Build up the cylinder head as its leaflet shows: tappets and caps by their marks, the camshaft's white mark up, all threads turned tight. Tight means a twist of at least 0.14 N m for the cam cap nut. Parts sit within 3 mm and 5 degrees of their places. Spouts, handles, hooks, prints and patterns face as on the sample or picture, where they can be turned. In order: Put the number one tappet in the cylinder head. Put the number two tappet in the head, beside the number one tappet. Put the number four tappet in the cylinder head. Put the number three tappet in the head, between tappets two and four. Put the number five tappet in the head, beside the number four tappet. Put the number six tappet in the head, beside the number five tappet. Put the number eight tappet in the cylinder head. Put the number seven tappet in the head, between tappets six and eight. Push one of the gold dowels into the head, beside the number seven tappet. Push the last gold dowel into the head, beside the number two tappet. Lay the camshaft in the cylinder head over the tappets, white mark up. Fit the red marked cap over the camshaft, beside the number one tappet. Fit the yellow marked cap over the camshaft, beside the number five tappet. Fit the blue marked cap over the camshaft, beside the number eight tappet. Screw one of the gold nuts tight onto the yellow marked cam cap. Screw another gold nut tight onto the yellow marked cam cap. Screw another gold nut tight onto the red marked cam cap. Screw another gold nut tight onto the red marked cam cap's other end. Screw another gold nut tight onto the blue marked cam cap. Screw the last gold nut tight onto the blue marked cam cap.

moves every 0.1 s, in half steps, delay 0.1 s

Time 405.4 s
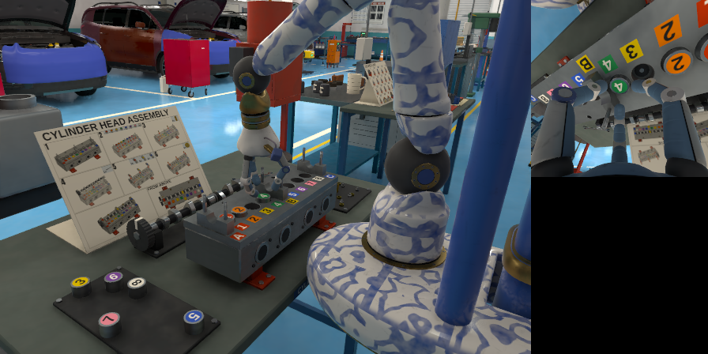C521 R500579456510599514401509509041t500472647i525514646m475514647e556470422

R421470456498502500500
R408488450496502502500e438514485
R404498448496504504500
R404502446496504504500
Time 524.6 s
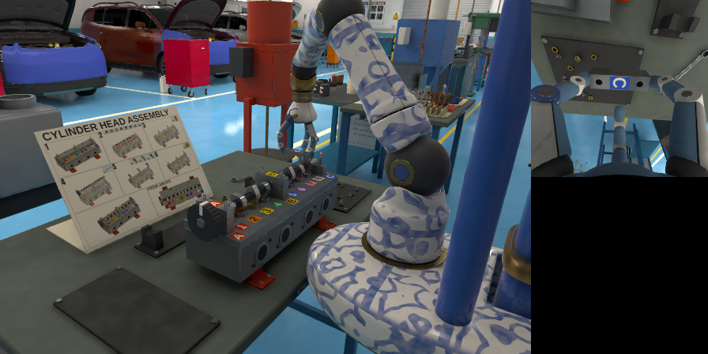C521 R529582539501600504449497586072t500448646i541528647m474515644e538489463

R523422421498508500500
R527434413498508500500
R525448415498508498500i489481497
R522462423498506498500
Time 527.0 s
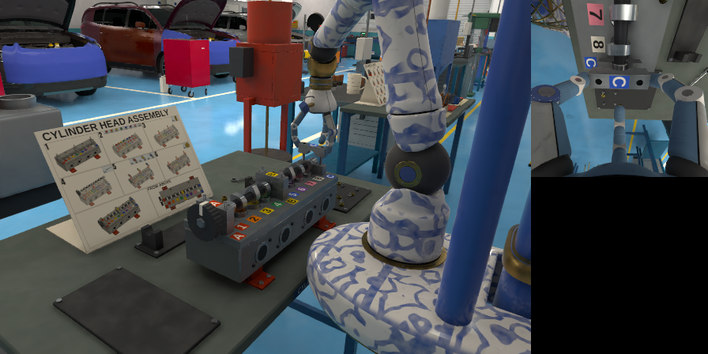C521 R537571511501600502455499589073t500448647i543527647m474515644e554472437

R498510500
R500510500
R500510498
R500510498
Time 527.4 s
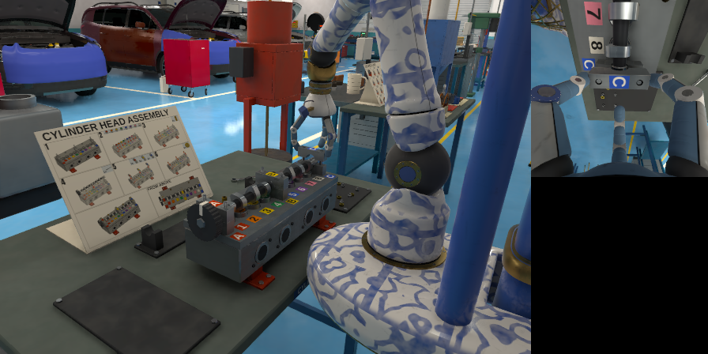C521 R537573511501600502455499589073t500448647i543527647m474515644e553473438

R500510500
R500512500
R500512500
R500508500
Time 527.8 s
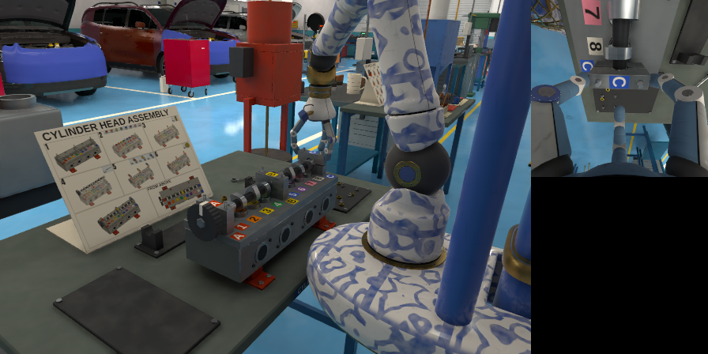C521 R537576511501600502455499589073t500448647i543527647m474515644e552473439

hold
hold
R502500502t499511499i490490498
R502498504t500504500i497495500
Rt500499500i501500500m499500500
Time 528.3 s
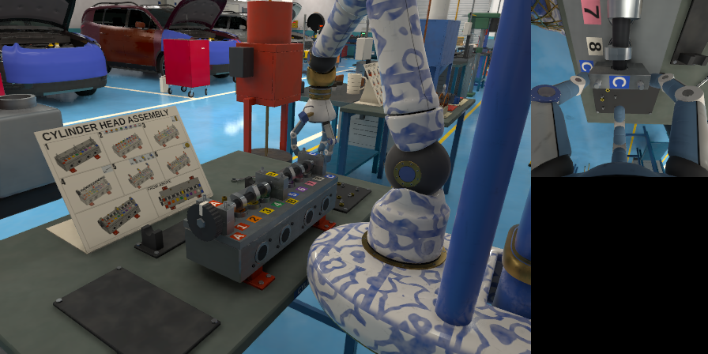C521 R537577511501600502455499589073t500448647i543528647m474515644e552473440

Rt500498500i501500500m499501500
Rt500498500i501500500m498501500
Rt500498500i502500500m497502500
Rt500495500i505502500m493504501
Rt500492500i510504500m483510502
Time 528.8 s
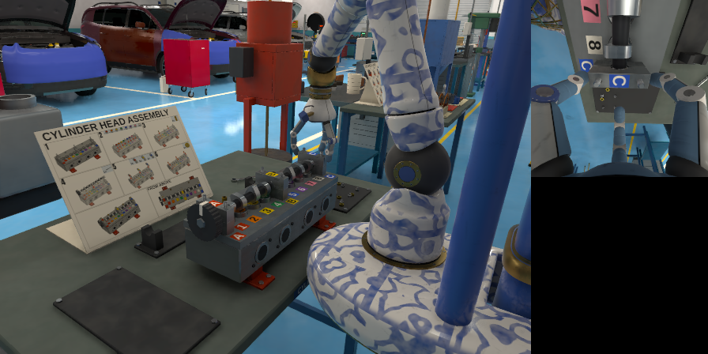C521 R537576511501600502455499589079t500444647i546529647m472516644e552473440

Rt500495500i507502500m480512502
Rt500499500i503500500m484509502
Rt500502500i499498500
Rt500501500i500499500m495503500
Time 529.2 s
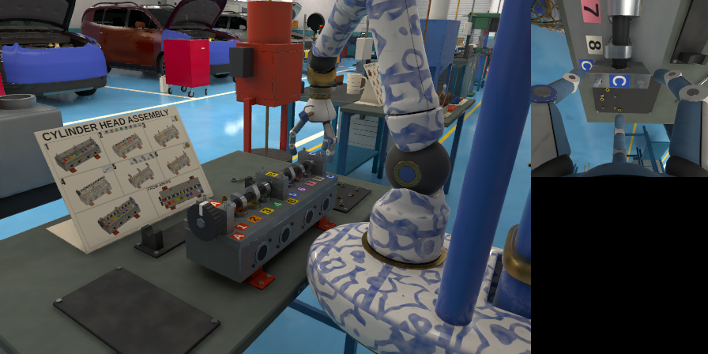C521 R537576511501600502455499589103t500439647i553531647m452528647e552473440

Rt500494501i505503501m492505501
Rt500486502i512507501m485509501
Rt500483501i516510500m482510500
Rt500486499i513507499m486508499
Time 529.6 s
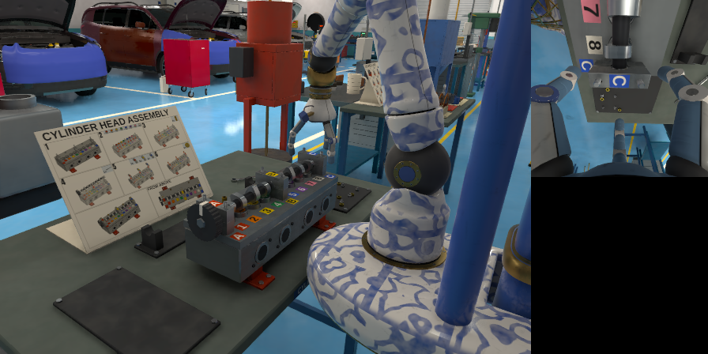C521 R537576511501600502455499589126t500429648i561535648m439535648e552473440

Rt500492498i507504499
Rm498501499
hold
Rt500501500i499500500
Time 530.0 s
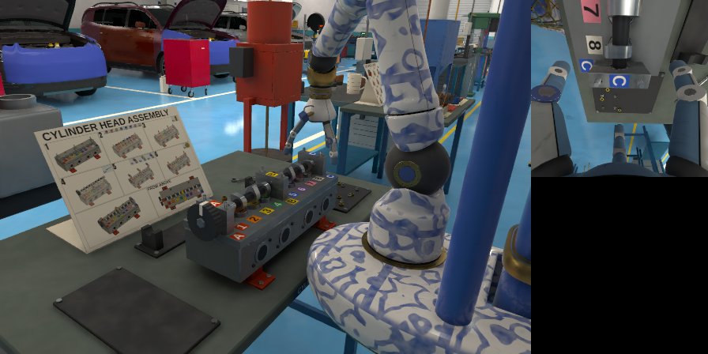C521 R537576511501600502455499589143t500418647i571541647m429541647e552473440

R500494500t500509500i494497500m505497500
R500486500t500513500i490494500m510494500
R500478500t500511500i491495500m510494500
R502474500t500508500i491495500m509495500
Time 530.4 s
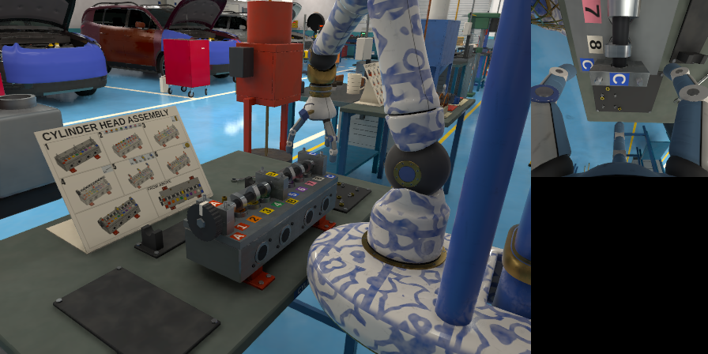C521 R537574511501600502455499589129t500429647i563536647m437536647e552473439

R502474502t500506500i491495500m509495500
R505476506i491495500m510494500
R510488515t500505500i491495500m509494500
R515506525t500506500i491495500m510494500
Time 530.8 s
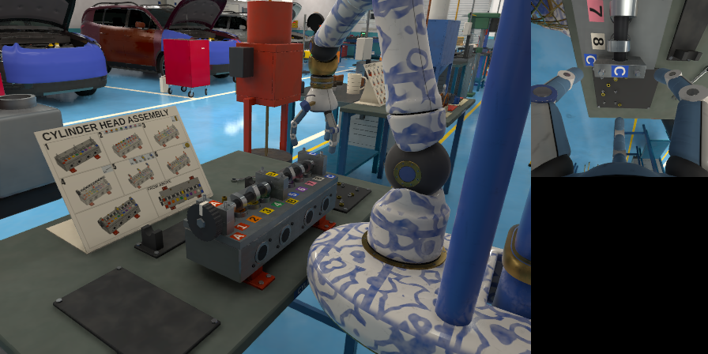C521 R538569512501600502454499589107t500436647i553531647m448530647e554472438

R517518530t500508500i491495500m510494500
R517524530t500508500i491494500m510495500
R517522528500498500500t500508500i490494497m510494495
R515520525500492500500t500508500i490494493m510494491
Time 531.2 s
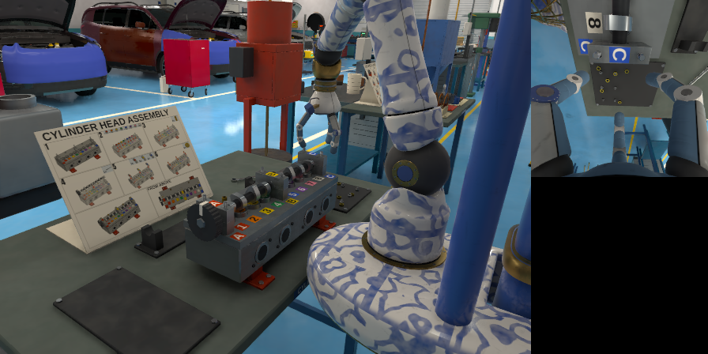C521 R542573518501600502454499589084t500446647i542524647m460523647e551474443

R515522523500488500500t500508500i490494489m510494487
R517524524500488500500t500510496i490494488m510495490
R517524528500486500500t500511491i490495492m510495494
R517524528500484500500t500512488i491495496m509495498
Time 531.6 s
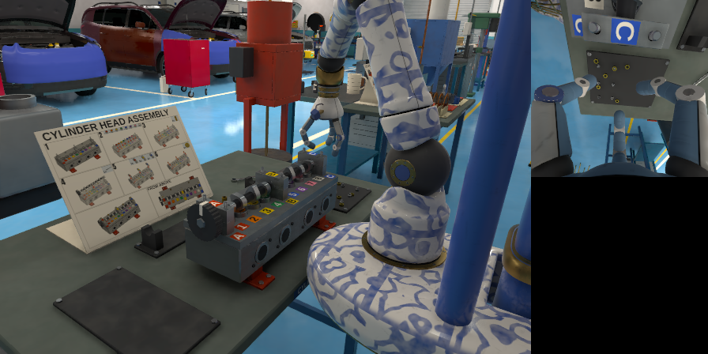C521 R545578523501600501447499585055t500457645i528516635m473516634e549477449

R517526528500484500500t500512490m505497500
R517526526500486500500t500510494i495497500m504497500
R519526526500486500500t500507498i496497500m504498500
R519526528502484500500t500505499i496498500m503498500
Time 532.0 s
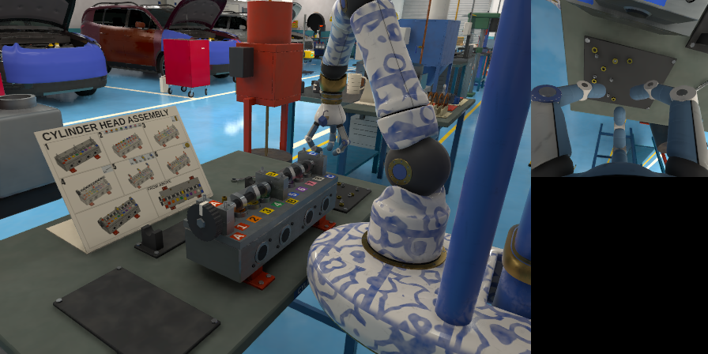C521 R549584529501600501438500578034t500472633i520512633m480511633e548481456

R517526528502484500500t500504500
R517526528500486500500t500504500
R517524528500486500500t500503499i499499499m502499499
R517524528500484500500t500504498i496497497m505497497
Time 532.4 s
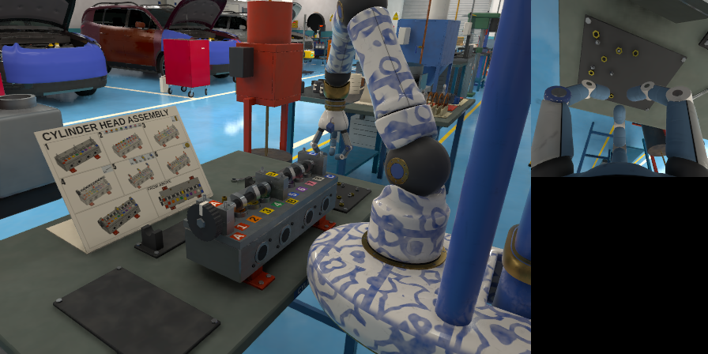C521 R553589535501600501430500571026t500477633i517510632m483510633e548485463

R519526528500484500500t500501500i499499500m501500500
R519526528500486502500t500502499i497498498m503498498
R517526528500486502500t500501501i502501501m497502501
R517526528500484500500i502501501
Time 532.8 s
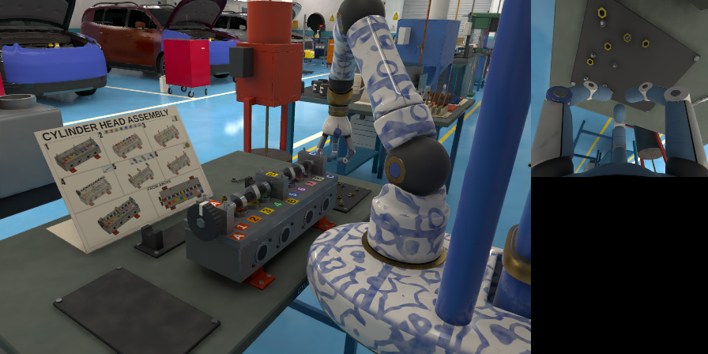C521 R557595541500600500422500563020t500480631i515508631m486508631e550489470

R517526528500484500500e501526528
R517526526502486500500
R515526525502486500500
R515524525500486500500
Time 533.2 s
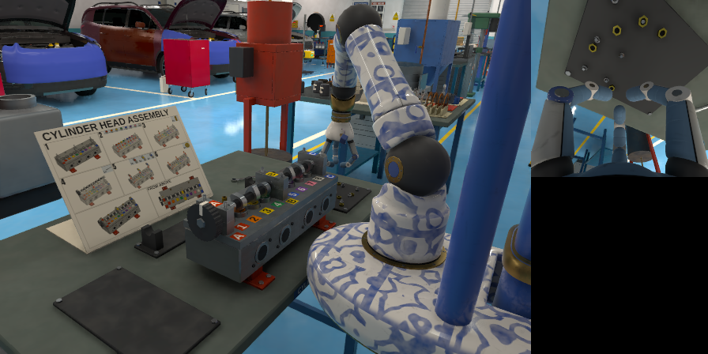C521 R560601547500600500415500553024t500480632i517509632m483510632e551495477

R515524523500488500500
R512522519500490500500
R512522515500490500500
R510520515500490500500
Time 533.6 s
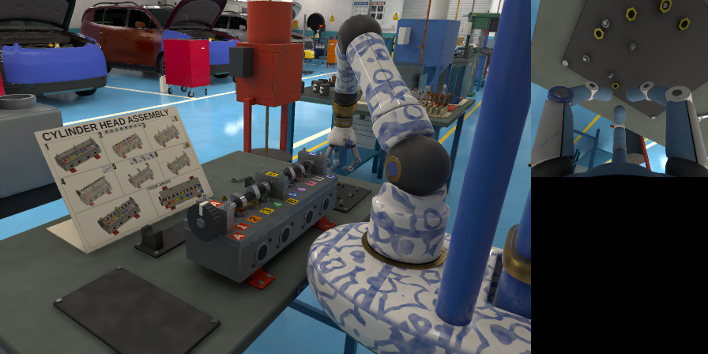C521 R563606552500600500411500546024t500480632i517509632m483510632e553500482

R507520511500492500500
R503516508502492500500
R502516502
R502514500500498500500
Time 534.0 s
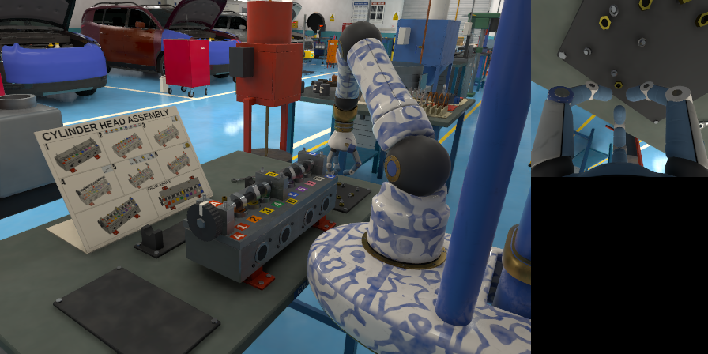C521 R564610554500600500408500540024t500480632i517509632m483510632e554503485

R500510500
hold
hold
R500502500t500501500
R500516500500508500500i499500500m501499500
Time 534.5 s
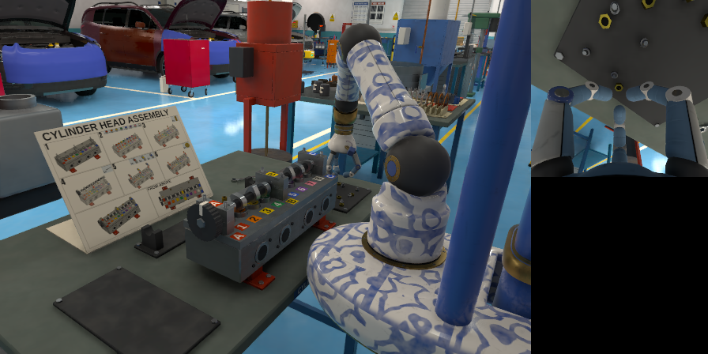C521 R564612554500600500408500540024t500480632i517509632m483510632e554505486

R500530500500514500500t500503498i496498498m504498498
R502536500500512500500t500501500i499500500m500499500
R502532500t500502499i498499499m502499499
R500520500t500501501i500500501m500500501
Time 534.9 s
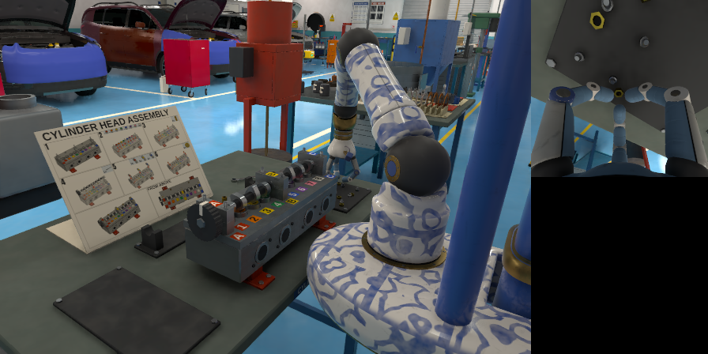C521 R564617554500600500411500546019t500482631i515509631m485509631e554507488

R498508500t500504501i497498501m503499501
Rm503498501
R500500500t500504501i496498501m504498501
Rt500504500i496498500m504498500
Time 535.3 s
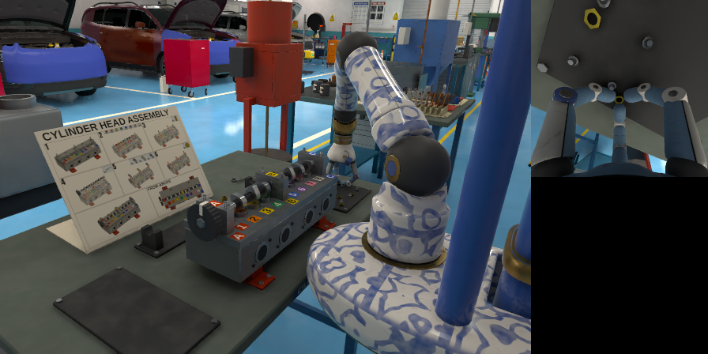C521 R564620554500600500411500546014t500486632i513508632m486508632e554509488

Rt500504500i496497500m504498500
Rt500501499i498499499m502499499
Rt500502497i496497496m504497496
R500500500t500504496i493496494m507496494
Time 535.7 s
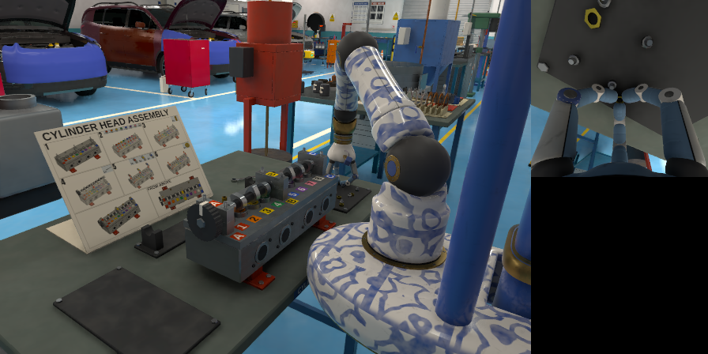C521 R564620554500600500411500546010t500488633i511506633m488507633e554509488

R500484500500498500500
R500464500500496500500i494497496m506497496
R500446500500482500500
R500432500500468500500
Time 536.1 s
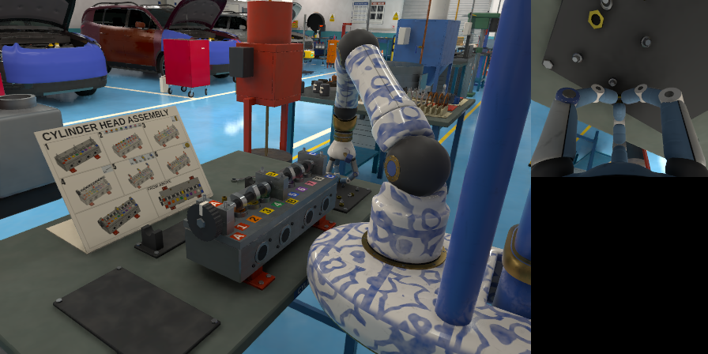C521 R564616554500600500411500545008t500488632i510506632m489506632e554507487

R502416500500454500500
R500402496500446500500
R492396483500440500500
R482400468500438500500
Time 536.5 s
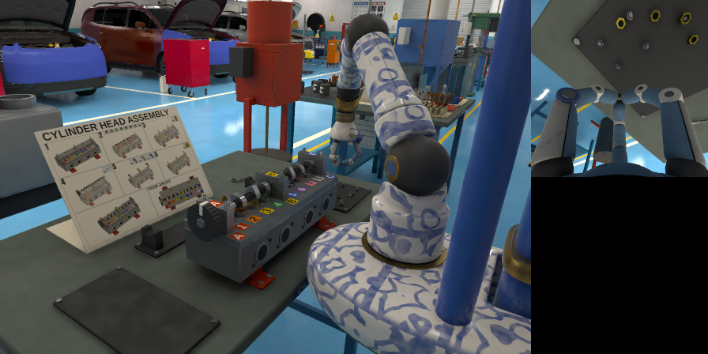C521 R564599554500600500401499516008t500488632i510506632m489506632e557498481

R468416445498438500500
R458432428498440500500
R453446417498438500500
R450456411498438498500
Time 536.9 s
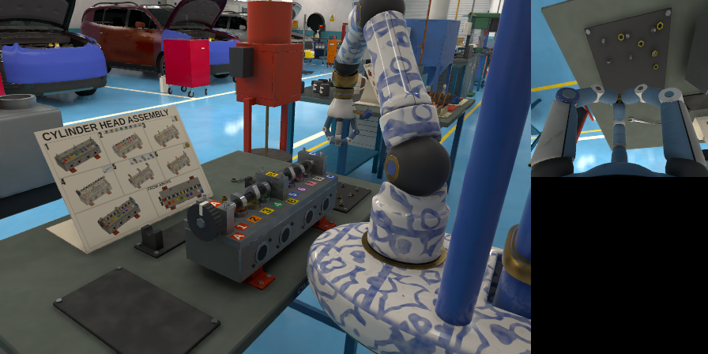C521 R558581543499600500404499471008t500488632i510506632m489506632e559485468

R445466407498438498500
R445472405498438500500
R445478405498438500500
R445482405498438500500
